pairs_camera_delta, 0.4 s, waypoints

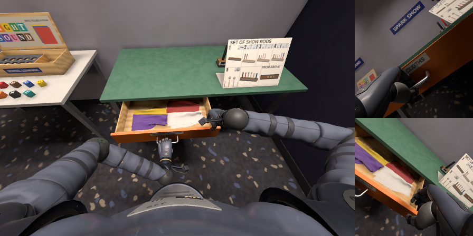R 169 35 606, 0 58 81, -8 -81 58, 32, tips 15 23 124, 21 70 126, 4 71 125, -13 70 122, -27 73 109. L -52 154 736, -3 -7 100, 4 100 8, 0, tips 15 -43 124, 20 -53 125, 5 -49 124, -12 -51 122, -28 -59 110. Base. Head -3 54. Camera 1381, 0 -58 -81

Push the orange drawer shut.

R: position x=+0 y=+0 z=+0 grip=+1 thumb thumb_x=+0 thumb_y=+0 thumb_z=+0 index index_x=+0 index_y=+1 index_z=+0 middle middle_x=+0 middle_y=+0 middle_z=+0 ring ring_x=+0 ring_y=+0 ring_z=+0 little little_x=+0 little_y=-1 little_z=+0 | L: position x=-1 y=-13 z=+6 rotation rx=+0.1 ry=+0.0 rz=-0.2 thumb thumb_x=+2 thumb_y=-19 thumb_z=-9 index index_x=-1 index_y=+10 index_z=-4 middle middle_x=+0 middle_y=+4 middle_z=-2 ring ring_x=+1 ring_y=+3 ring_z=-2 little little_x=+1 little_y=+2 little_z=+0
